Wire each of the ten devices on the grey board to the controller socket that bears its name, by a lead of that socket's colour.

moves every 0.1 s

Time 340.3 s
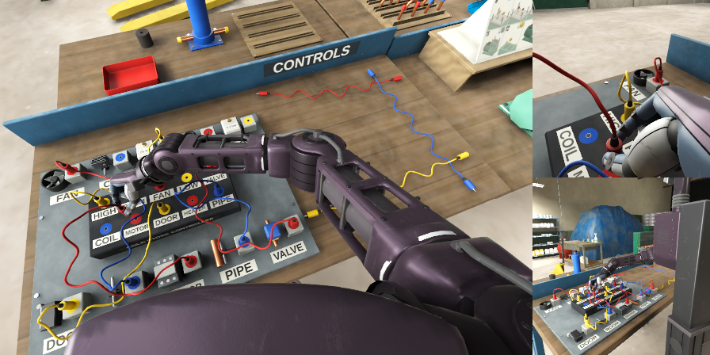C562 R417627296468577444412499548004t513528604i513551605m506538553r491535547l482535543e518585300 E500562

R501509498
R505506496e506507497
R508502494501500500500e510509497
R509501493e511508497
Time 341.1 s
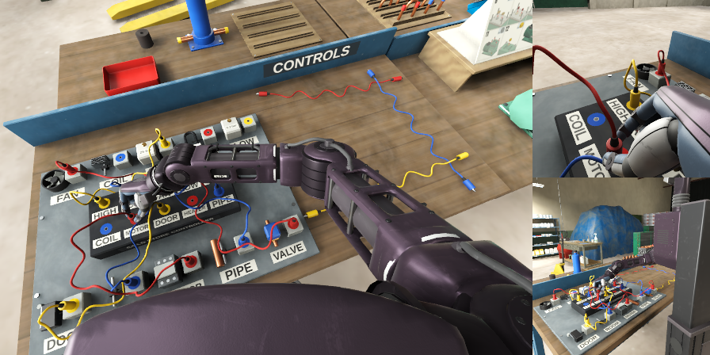C562 R422629292468578446412497548004t513528604i513551605m506538553r491535547l482535543e523590298 E500562

R494499503
R492499505
R494499503
hold
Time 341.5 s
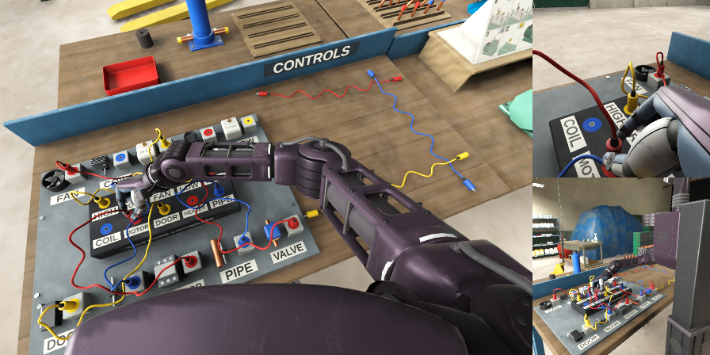C562 R420629294468578446412498548004t513528604i513551605m506538553r491535547l482535543e521589298 E500562

hold
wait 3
R500501499t500509497i502489496r500501500
hold
hold
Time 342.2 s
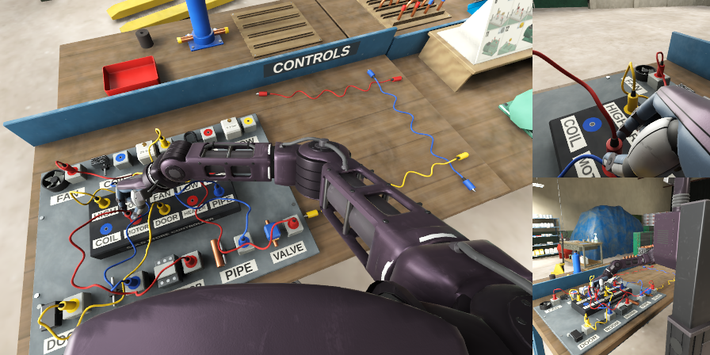C562 R420629294468578446412497548004t512527604i513551605m506538553r492536547l482535543e520589298 E500562

hold
hold
hold
R499499499499501498500
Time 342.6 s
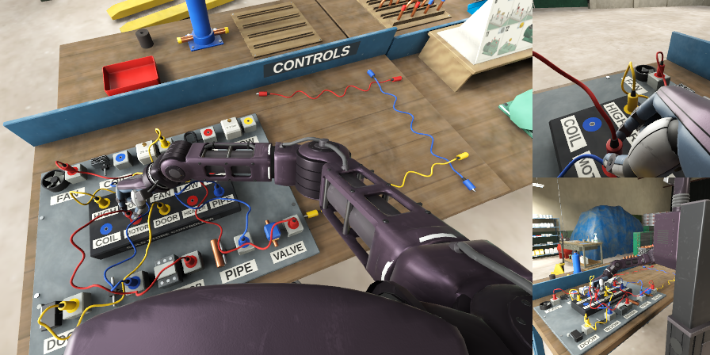C562 R420629294468578446412498548004t512527604i513551605m506538553r492536547l482535543e520589298 E500562

R498500499497501496500
R498501499498500497500t502510497i501491497
R499502500
R500503500
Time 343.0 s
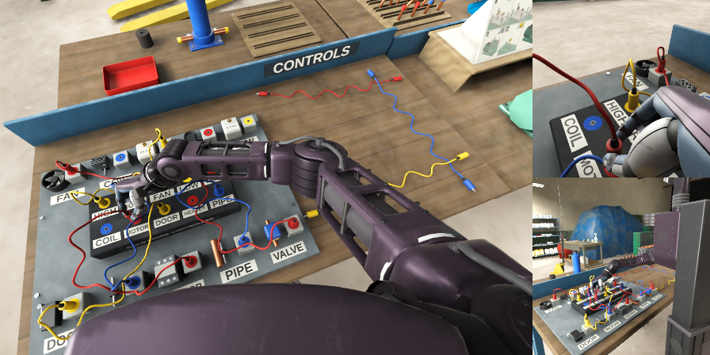C562 R419630294471578444413502548004t512527604i513551605m506538553r492536547l482535543e519588298 E500562

R501503500
hold
hold
hold
hold
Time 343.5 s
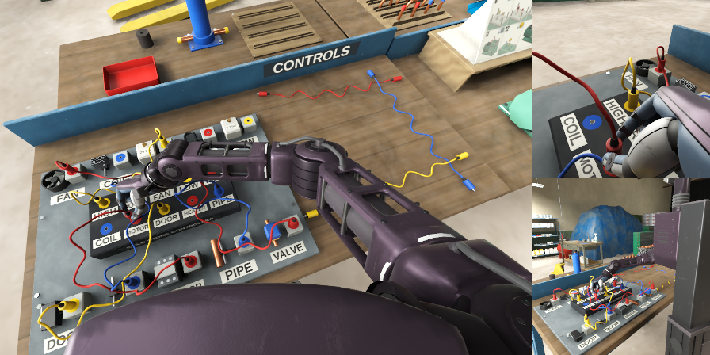C562 R420630294470578444413502548004t513527604i513551605m506538553r492536547l482535543e519589298 E500562

R500502499t502516495i503485494
Rt503520493i504481492
R500503499t503520492
R500504499501500501500t502520492i502480491
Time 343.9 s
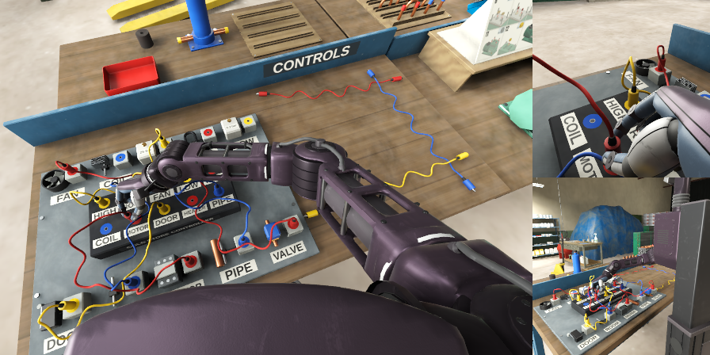C562 R420630294470578444413501549003t513529604i518551605m506538553r492536547l482535543e519589298 E500562

R500505500
R500505500501500501500
hold
hold
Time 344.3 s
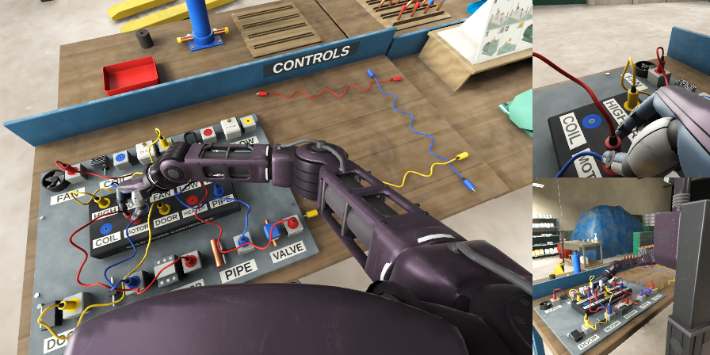C562 R419631294469578445413499549003t514529604i515551605m506538553r492536547l482535543e519589298 E500562

hold
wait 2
R500505500
R501506500500500500500
R501507499
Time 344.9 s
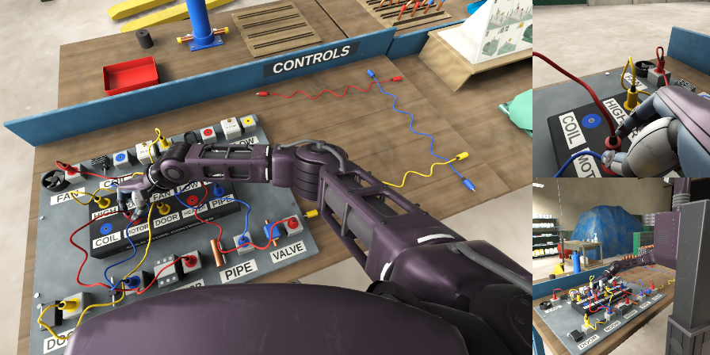C562 R420631294469578445413499549003t514529604i515551605m506538553r492536547l482535543e519590298 E500562

hold
R500506500
hold
hold
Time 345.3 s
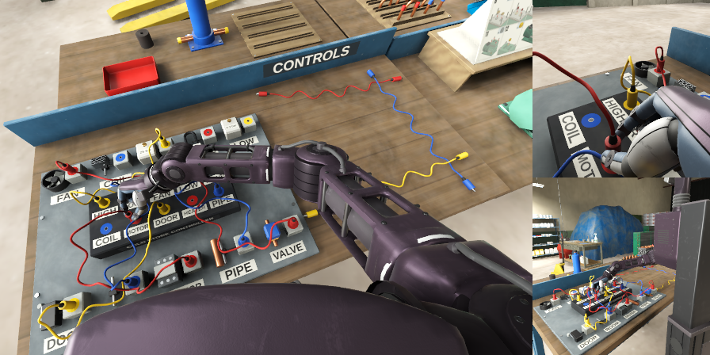C562 R420631294468577445413499549003t515529604i515551605m506538553r492536547l482535543e519590298 E500562

hold
hold
R500502499500500500500t500510497i501489496
R500498499t501500500i500499500
Rt500498500i500502500
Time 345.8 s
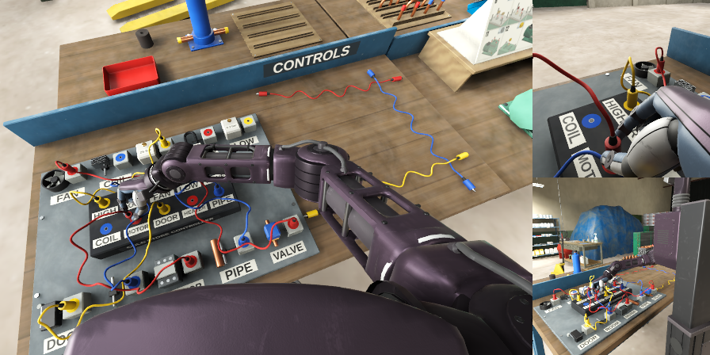C562 R420631294468577445413499549005t515527604i514552605m506538553r492536547l482535543e520590297 E500562

R500498500t500497500i500503500
R501493503
R502488506500501499500
R502491505t500498500m500499502r500500501l500500501
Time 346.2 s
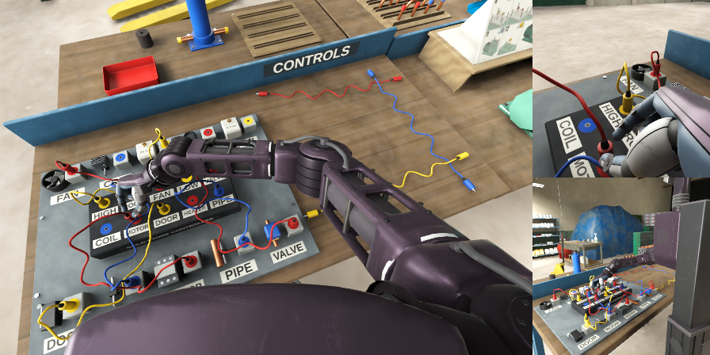C562 R420628296468578445413499549008t514525604i514555605m506538553r492536547l482535543e521589299 E500562

Rt499498500i499501500m500499506r500497503l500498504
Rt499497500m500499507r500498505l500499503
Ri499501500m500499506r500499503l501498504
R500500499i499501500m500500504r500500502l500500503
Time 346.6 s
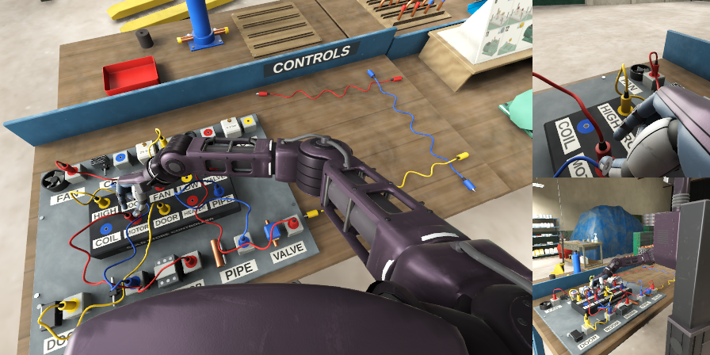C562 R421628296469578445413500549011t514522604i513556605m506536560r492534551l482534547e521588299 E500562

R499500498t499499500r500500502
R496499494500499500500t499500501l500500501
R494499490499499500500m499500501r500500502l500500501
R495499492r500500502
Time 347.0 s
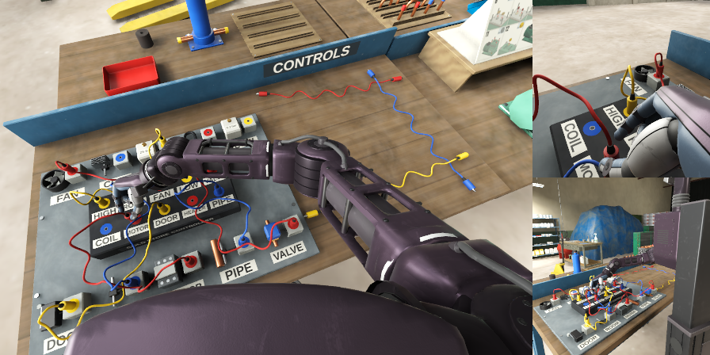C562 R419627294469577444413500549011t513522605i513556605m505536562r492534553l481534549e520588298 E500562

hold
Rr500500502l501499501
Rt500506500i500497501
hold
Rt500506500i500496500
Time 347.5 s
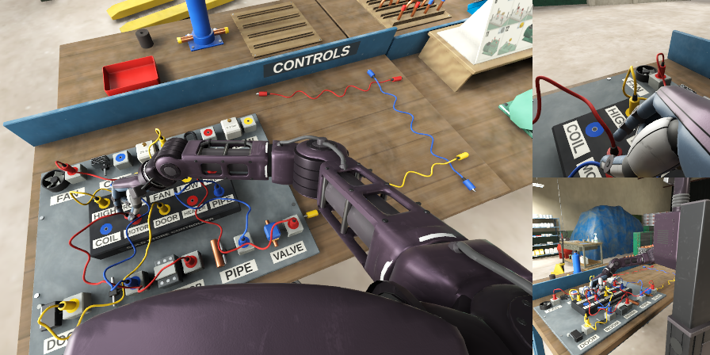C562 R419627293469577444413500549007t513526605i513555606m505536562r492534556l482533550e519588298 E500562

Rt500506500i501493500
Rt500505500i501493500
Rt500506500
Rt499506499i500493499
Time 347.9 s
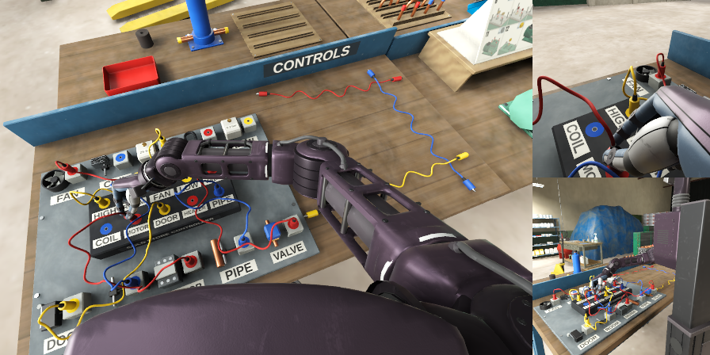C562 R419627293469577444413500549000t513531605i514549606m505536562r492534556l482533550e519588298 E500562

Rt500504499i500495499
Rt500507497i501491497m500500499r500500499l500500499
Rt501510496i502488495m501500497r500500497l500500498
Rt500507497i501492497
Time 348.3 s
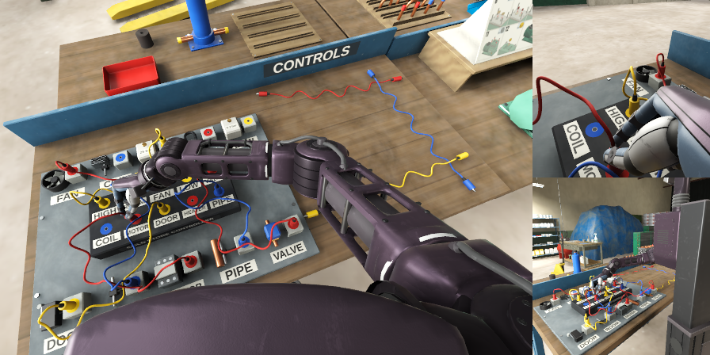C562 R419627293469577444413500549000t513531605i513547606m505536561r492534555l482533549e519588298 E500562

R500501500t500507498i501493498m500500497l501500498
R501502502m500500498r500500498l501500498
hold
R501502501t500508498i501492498m500501498r500501498l500501499
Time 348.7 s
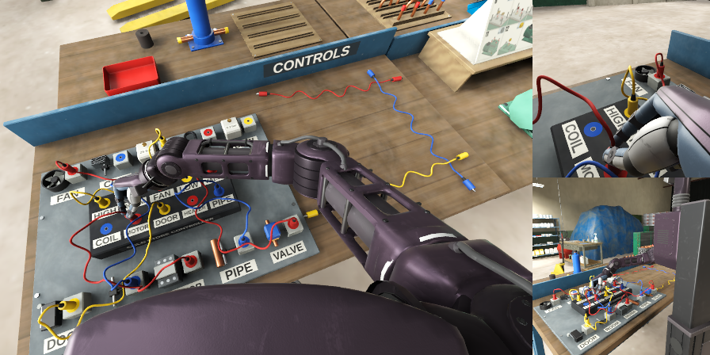C562 R419627294469577444413500549000t513531605i513547606m505536558r492533552l483533547e519588298 E500562

Rt500509497i502491497l500501499
Rt500510497i502490497m500500498r500501498l500501499
R500503499t500512496i502488495m500500498l500500498
R501505499t500513496i502487495m500500498r500500498l500500498
R502509500m500500498r500501498
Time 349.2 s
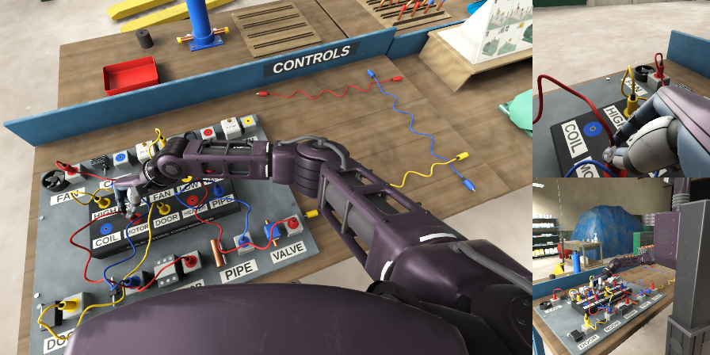C562 R419627294469577444413500549000t514532605i514547606m505537555r492534549l482534545e519589298 E500562

R503511500m500501498l500501499
R502513500l500501499
hold
Rr499501499
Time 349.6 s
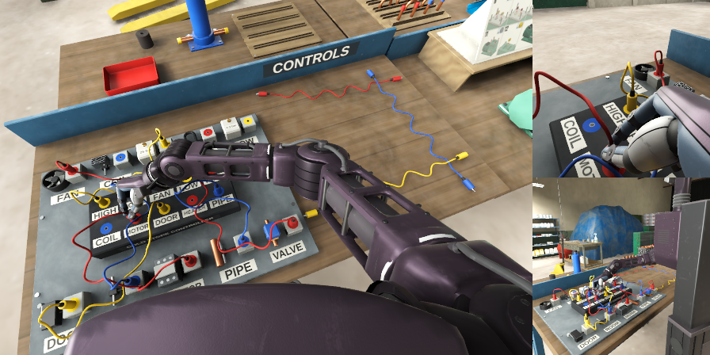C562 R420629295468577444413499549000t515532605i516547606m505538553r492535548l482535543e520590298 E500562

R501508499
hold
hold
R500503499500499499500
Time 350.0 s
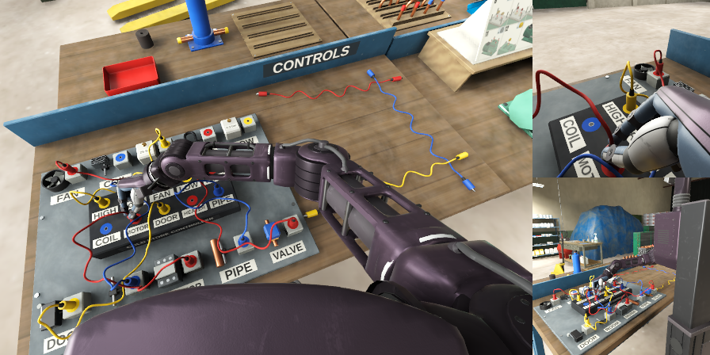C562 R420629295468577444413499549000t515532605i516547606m505538553r491536547l482535543e520590298 E500562

R500498499500499500500t498507497i499492497m500499502r500499501l500500501
R499498499500500500500t498496499i498503499m500500505r500498505l501498503
Rt498488499i498511499m500498507r500499505l501498506
R500499499t499488499i499513499m500499504r500499504
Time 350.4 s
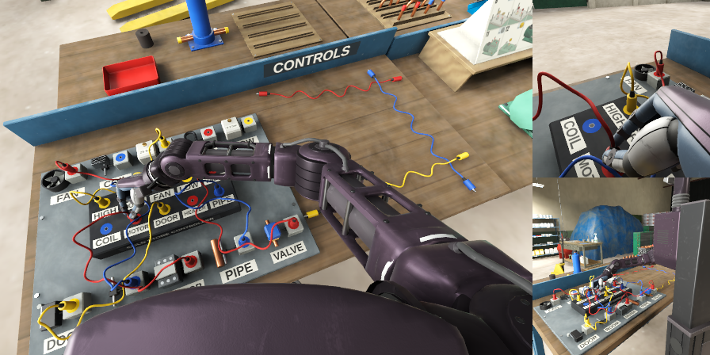C562 R420628294468576444413499549002t513528604i514549605m505537557r491534551l482533546e520589298 E500562

Rt499490500m500500502
Rt500496500i499505500m500500502r500500502
Rl500500501
R500499500i500499500m500500502r500500502
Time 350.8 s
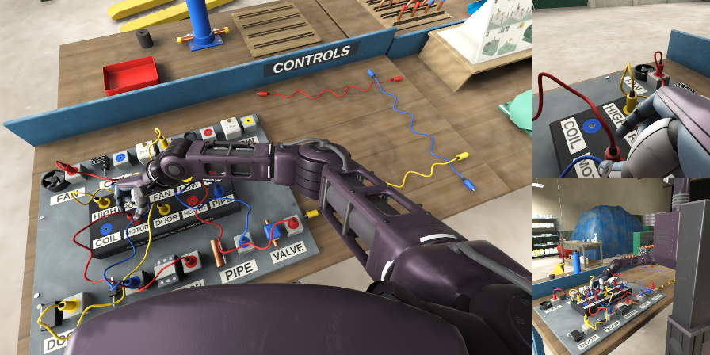C562 R420628294468577444413499549016t512519604i512560605m505536561r491534554l482533549e520589298 E500562

R502494503i500499500m500500502
R505486508e506490508
R511476512e512485512
R519468514e520482515
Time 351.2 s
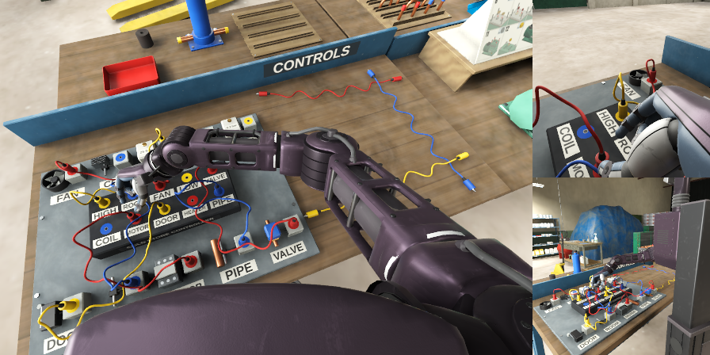C562 R423621298468577444413499549016t512519604i513559605m505536562r491534555l482533550e523586301 E500562

R531464513502501498500
R542466511504502496500
R553474510505502494500
R560484510506503492500
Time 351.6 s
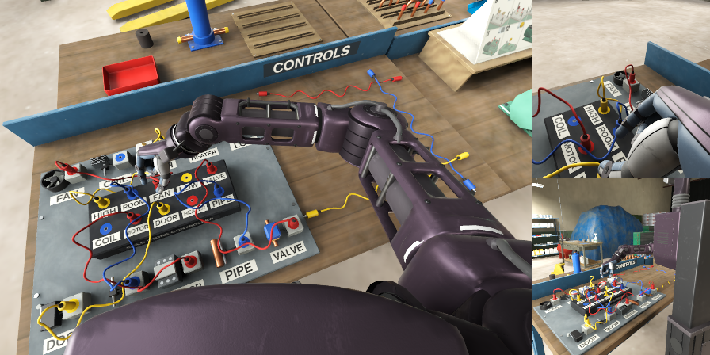C562 R442609303471582450414502551016t512519604i513559605m505536562r491534555l482533550e539577306 E500562

R565491511508503491500
R566496512509503490500e556477497
R568499512509504489500
R568500512509505488500
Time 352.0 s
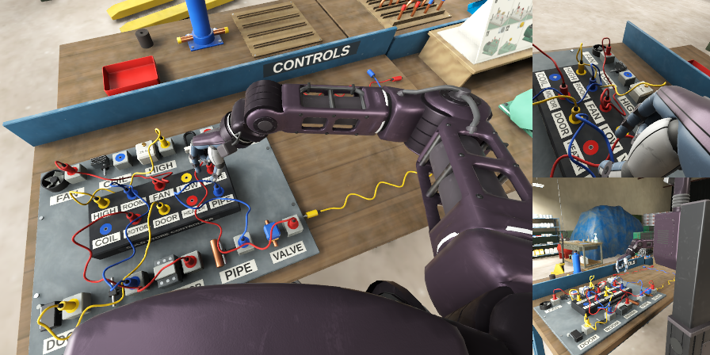C562 R470608308481590462418506557016t512519604i513559605m505536562r491534555l482533550e561568305 E500562

R569500512510505487500
R567500512511505486500
R567500512512505486500
R568500512512505485500
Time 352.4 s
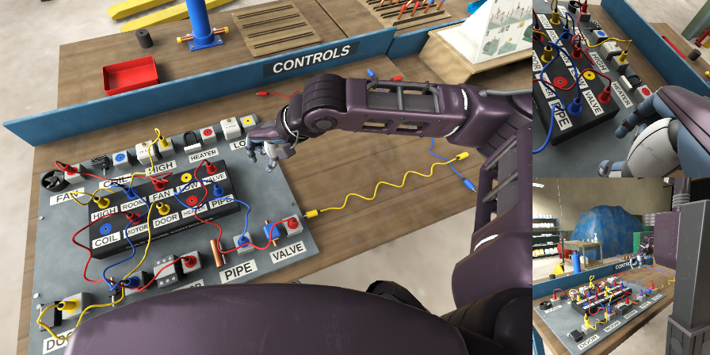C562 R498607314496597478424511565016t512519604i513559605m505536562r491534555l482533550e581561296 E500562

R568501512512505485500e541481469
R567501512513506485500
R566500513513506485500
R566500513513506485500
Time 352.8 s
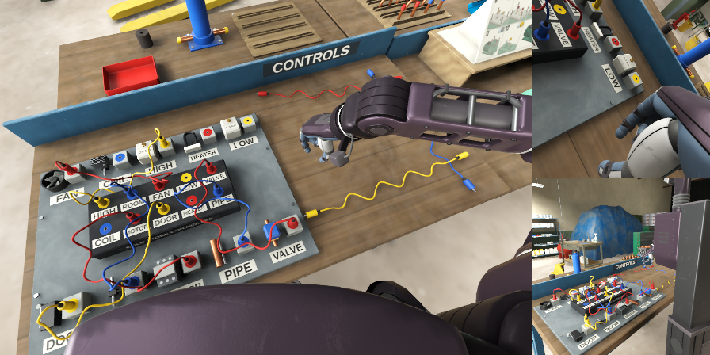C562 R527608319515599495433513573016t512519604i513559605m505536562r491534555l482533550e597555282 E500562

R567501512513506485500
R567501512513506485500
R565502512512506485500
R563505512512506486500
